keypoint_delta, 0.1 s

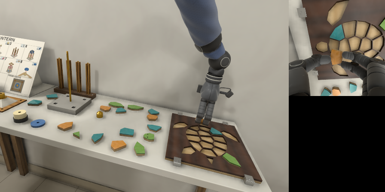R 290 351 622, -1 100 0, -34 -1 -94, 27, tips 0 -27 158, 15 23 160, -15 22 160. Base. Camera 409, 5 39 92, 99 -11 0

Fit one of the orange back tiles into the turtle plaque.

R524514503497499487507500515t500503499i500497499m500497499 B500500500
